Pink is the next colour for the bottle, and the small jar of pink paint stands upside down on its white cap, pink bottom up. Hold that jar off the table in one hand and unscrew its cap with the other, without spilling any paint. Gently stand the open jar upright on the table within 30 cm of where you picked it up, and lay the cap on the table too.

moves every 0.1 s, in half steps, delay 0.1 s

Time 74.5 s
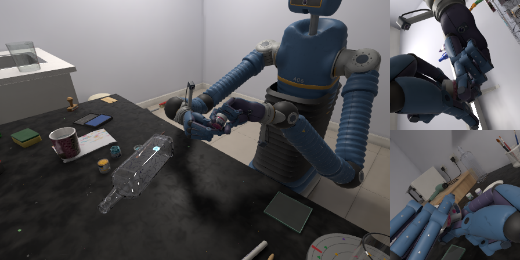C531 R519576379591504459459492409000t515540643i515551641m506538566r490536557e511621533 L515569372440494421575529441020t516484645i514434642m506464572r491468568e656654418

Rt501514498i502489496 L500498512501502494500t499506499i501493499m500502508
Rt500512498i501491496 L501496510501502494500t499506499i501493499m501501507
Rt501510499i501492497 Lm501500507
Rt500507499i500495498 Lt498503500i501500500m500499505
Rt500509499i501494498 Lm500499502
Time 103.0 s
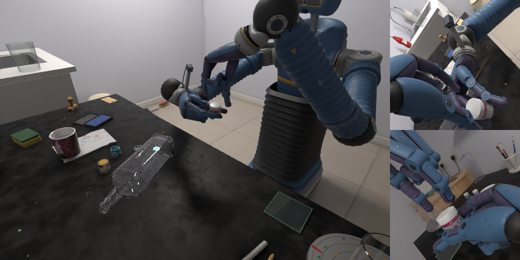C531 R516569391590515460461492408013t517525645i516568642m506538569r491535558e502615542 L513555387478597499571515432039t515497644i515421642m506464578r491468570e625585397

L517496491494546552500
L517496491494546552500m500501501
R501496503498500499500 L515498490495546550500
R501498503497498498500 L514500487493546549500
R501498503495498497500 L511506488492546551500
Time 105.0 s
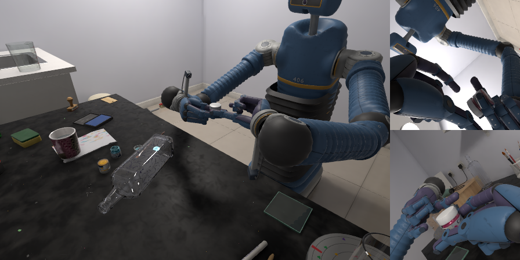C531 R516569390592505460461485409013t517525645i516568642m506538569r491535558e507623540 L518561380431509572427495431039t515497644i515420642m506466580r491468570e633583391

hold
hold
L501496507
R500496504
L500496504
hold
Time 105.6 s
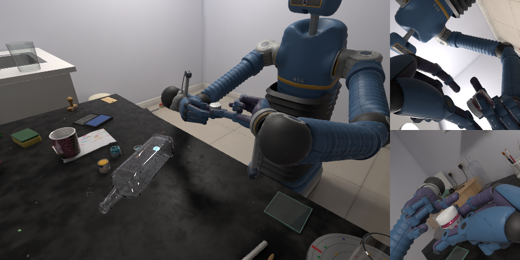C531 R516569390592505460461485409013t517525645i516568642m506538569r491535558e507623540 L518561381431509572427495431039t515497644i515420642m506466580r491468570e633584391

hold
L492496514499500502500
L482496524500500504500
L472496533499500506500
Ri501482495m501499497 L467496534497500505500
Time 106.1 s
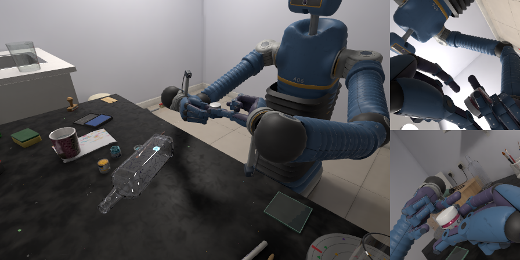C531 R516569391592505460461485409013t517525645i516568642m506538569r491535558e507623540 L516561383431508572427494432039t515497644i515420642m506466580r491468570e632584392

L469496531498500503500
L475496525e471488516
L479498518e474486513
L482496511499500502500
L486500508
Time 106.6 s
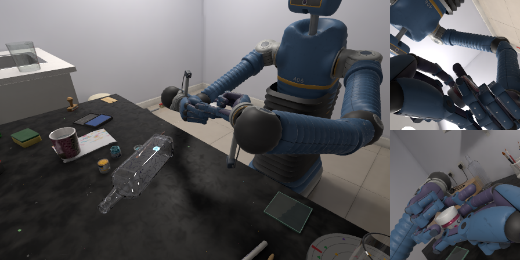C531 R516569391592505460461485409013t517525645i515568642m507538568r491535558e507623540 L508561390431507572427491432039t515497644i515420642m506466580r491468570e627583395

L492500507
hold
hold
Li500502500
Lt500497500i500505500
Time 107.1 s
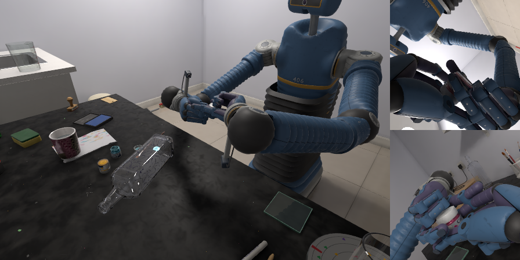C531 R516569391591505460461485409013t517525645i515568642m507538568r491535558e507623540 L506562390431507572427491432039t515497644i515420642m506466580r491468570e625583396

Li500505500
Lt500496500i500505500
Lt500495501i500505500
Li500505500
Lt500495501i500505500
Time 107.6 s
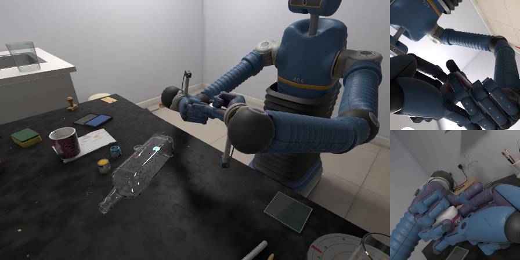C531 R516569391591505460461485409013t517525645i515568642m507538568r491535558e507623540 L506562390431507572427491432033t515495644i515428642m506465580r491468570e625583396

Rt498514499i501483495 Lt500496500i500505500
Li500505500
Lt500496500i500505500
Lt500495501i500505500
Li500505500
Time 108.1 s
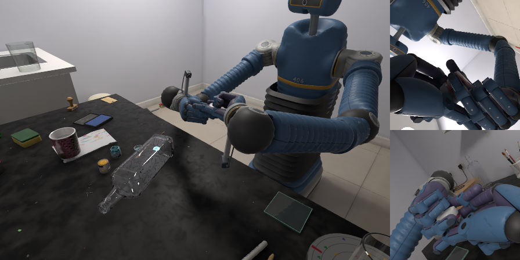C531 R516569391591505460461485409013t516525645i514568642m507538568r491535558e507623540 L506562390431507572427491432026t515492644i515436642m506465580r491468570e625583396

Lt499495501i500506500
Lt499496500i500506500
Li500506500
Lt500496500i500500499
Lt500495500i500499499
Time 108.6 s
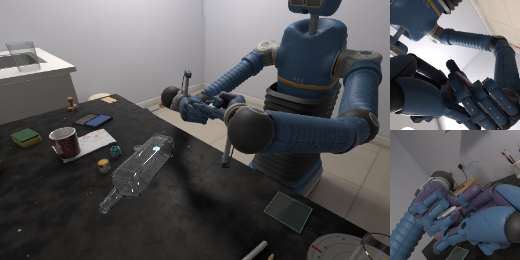C531 R516569391591505460461485409013t516525645i514568642m507538568r491535558e507623540 L506562391431507572427491432022t515490644i515443643m506465580r491468570e625583396

hold
Lt500495500
Lt499495500
Lt499495500
Lt499495500
Lt499495500
Rt497514499i503483495 Lt499495500
Lt499495500
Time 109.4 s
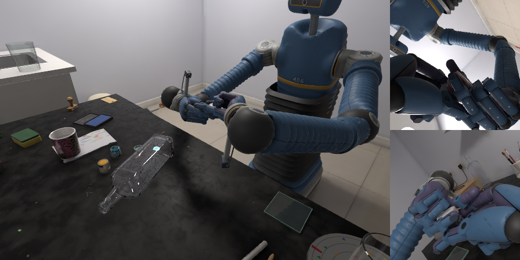C531 R516569391591505460461485409013t516525645i514568642m507538568r491535558e507623540 L506562391431507572427491432018t516485644i515441642m506464580r491468570e625583396

Lt499495500
hold
Lt500495500
hold
hold
Lt499495500
